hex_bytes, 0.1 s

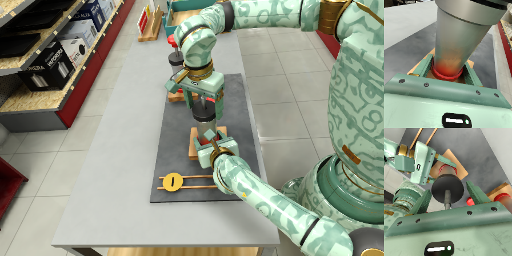R -21 450 482, 1 100 1, -82 0 57, 86. L -20 577 482, -27 36 89, 96 0 29, 70. Base. Camera 1383, -9 73 67, 99 12 0

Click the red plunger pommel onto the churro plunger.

7FE80074680080080038280080080080080080076B800800800
